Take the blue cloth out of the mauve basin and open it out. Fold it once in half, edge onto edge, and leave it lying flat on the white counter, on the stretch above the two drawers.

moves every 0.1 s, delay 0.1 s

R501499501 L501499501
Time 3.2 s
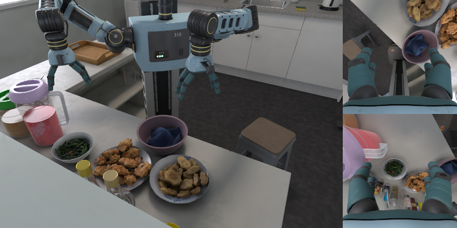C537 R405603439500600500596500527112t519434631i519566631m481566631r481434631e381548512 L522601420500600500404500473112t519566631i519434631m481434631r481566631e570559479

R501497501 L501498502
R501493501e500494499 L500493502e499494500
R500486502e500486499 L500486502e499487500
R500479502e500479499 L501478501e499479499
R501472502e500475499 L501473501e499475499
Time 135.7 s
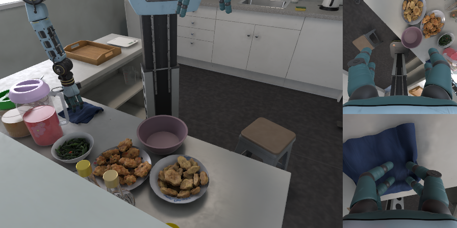C537 R377665489500600500431500572028t519478631i519522631m481523631r481479631e371534493 L522536420500600500404500473112t519566631i519434631m481434631r481566631e570494479

R520474492500493500500m500499500
R527476489500490499500m500496500
R530479486500489499500
R532487486500490500500
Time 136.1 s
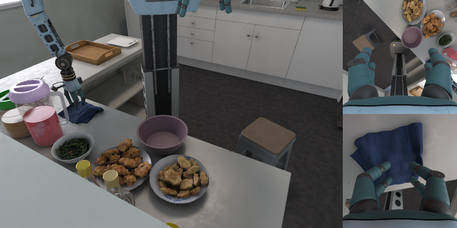C537 R383657487500600500426500567036t519474631i519526631m481528631r481474631e373526485 L522536420500600500404500473112t519566631i519434631m481434631r481566631e570494479

R533494485500491500500
R533499485500492500500
R531501486500493499500
R522500491
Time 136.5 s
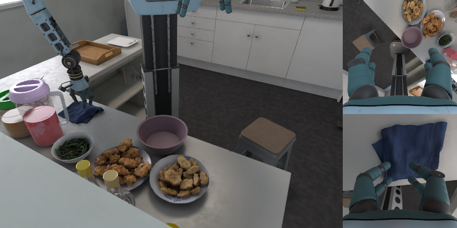C537 R394654481500600500419500558036t519474631i519526631m481526631r481474631e373525483 L522536420500600500404500473112t519566631i519434631m481434631r481566631e570494479

R512500496
hold
R501500501500500500500
R500499501
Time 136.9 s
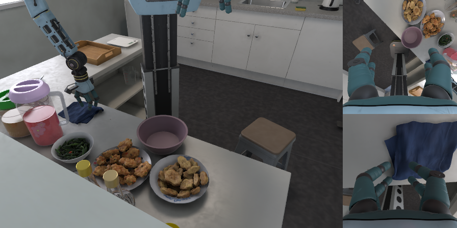C537 R400654478500600500417500555036t519474631i519526631m481526631r481474631e373528486 L522536420500600500404500473112t519566631i519434631m481434631r481566631e570494479

hold
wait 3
R500499501
hold
hold
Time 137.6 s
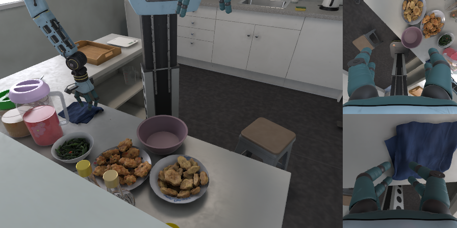C537 R400654478500600500417500555036t519474631i519526631m481526631r481474631e373528485 L522536420500600500404500473112t519566631i519434631m481434631r481566631e570494479

R496507496500503499500
R492514493501507497500
R492517492502508497500e498519519
R495515494501507497500e501515506
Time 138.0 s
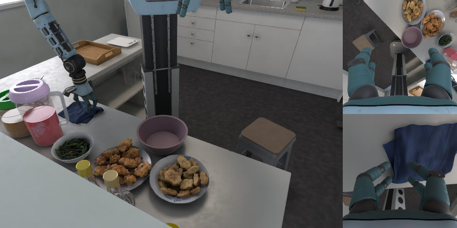C537 R398657476502600501419501559036t519474631i519526631m481526631r481474631e372530489 L522536420500600500404500473112t519566631i519434631m481434631r481566631e570494479

R497513495501505498500e503511496
R498511498e503508494
R499510499e503508495
R500510501e503509496
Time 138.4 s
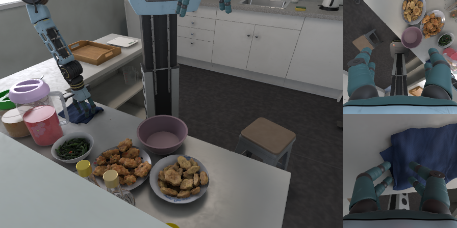C537 R397662475505600502423502564036t519474631i519526631m481526631r481474631e372535490 L522536420500600500404500473112t519566631i519434631m481434631r481566631e570494479

R500509501e503509497
hold
R501502501
hold
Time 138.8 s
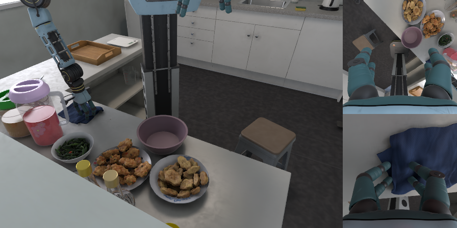C537 R396665474505600503423502564036t519474631i519526631m481526631r481474631e373538489 L522536420500600500404500473112t519566631i519434631m481434631r481566631e570494479

hold
R501500501
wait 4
Rt500506500i500495500m500495500r500504500
hold
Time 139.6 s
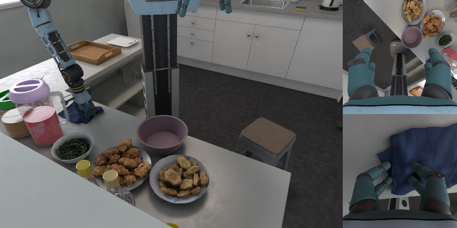C537 R397665474505600503423502564036t519474631i519526631m481526631r481474631e373538489 L522536420500600500404500473112t519566631i519434631m481434631r481566631e570494479

Ri500495500m500495500r500504500
Rt500506500i500495500m500495500r500504501
Rt500506500i500495500m500495500r500504500
Ri500495500m500495500r500504500
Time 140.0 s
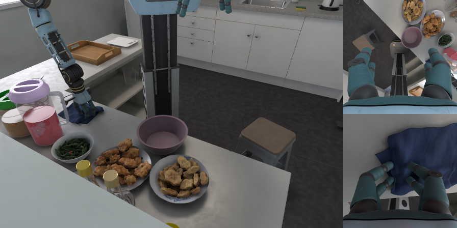C537 R397665474505600503423502564025t519480631i519521631m481521631r481478631e373538489 L522536420500600500404500473112t519566631i519434631m481434631r481566631e570494479

Rt500506500i500495500m500495500r500505500
Rt500506500i500495500m500495500r500505500
Rt500506500i500495500m500495500r500505500
Rt500506500i500495500m500495500r500505500
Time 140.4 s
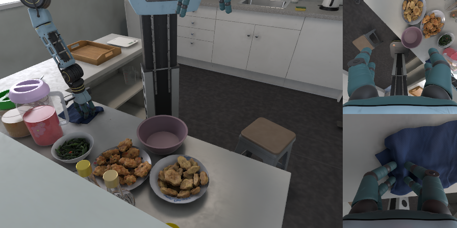C537 R397665474505600503423502564012t519487631i519516631m481516631r481483631e373538489 L522536420500600500404500473112t519566631i519434631m481434631r481566631e570494479

Rt500506500i500495500m500495500r500505500
Rt500506500i500494500m500495500r500505500
Rt500506500i500494500m500495500r500505500
Rt500506500i500494500m500494500r500505500
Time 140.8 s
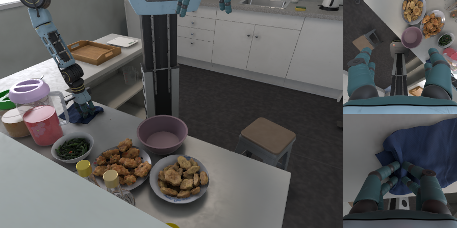C537 R397665474505600503423502564002t519494632i519511632m481511631r481488631e373538489 L522536420500600500404500473112t519566631i519434631m481434631r481566631e570494479

Rt500506499i500492499m500494500r500505500
Rt500503499i500496499m500494500r500505500
Rt500503498i500496498m500494500r500506500
Rm500494499r500507499
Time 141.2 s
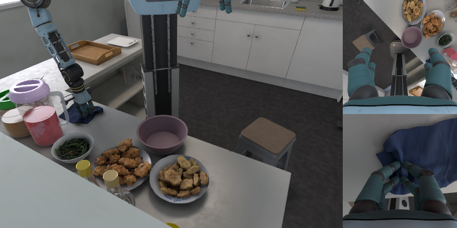C537 R397665474505600502423502564000t519495633i519511633m481506632r481492632e373538489 L522536420500600500404500473112t519566631i519434631m481434631r481566631e570494479

Rr500508499
Rt500514493i500480491m500482490r500517491
Rt500524486i500467480m500469478r500530479
Rt500530479i500458468m500460466r500539467
Rm500461468r500538469
hold
Ri500458469
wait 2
R500498503496500503500
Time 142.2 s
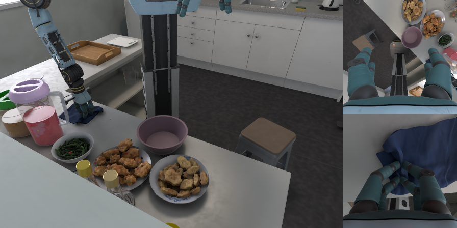C537 R397665474505600503423502564000t519495632i519510632m481504632r481495632e373538489 L522536420500600500404500473112t519566631i519434631m481434631r481566631e570494479

R500496503492500506500
R500494504489500509500
R501493502488500509500
R501495501491500506500
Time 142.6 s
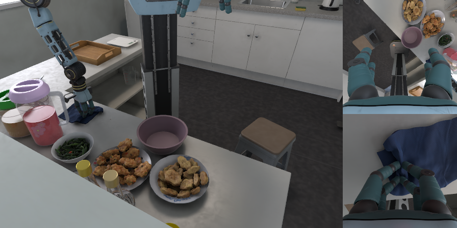C537 R396664475499600496423502563000t519495632i519510632m481504632r481495632e373538490 L522536420500600500404500473112t519566631i519434631m481434631r481566631e570494479

hold
R501499501
hold
hold
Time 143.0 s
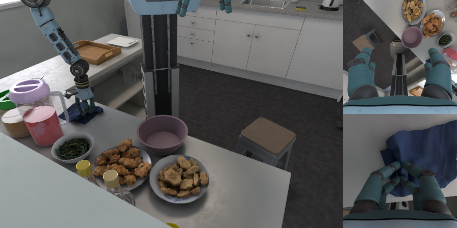C537 R396663475494599488423503563000t519495632i519510632m481504632r481495632e373538490 L522536420500600500404500473112t519566631i519434631m481434631r481566631e570494479

Rt500529482m500477484r500522485
Rm500506499r500494499
hold
Rm500506499r500494499
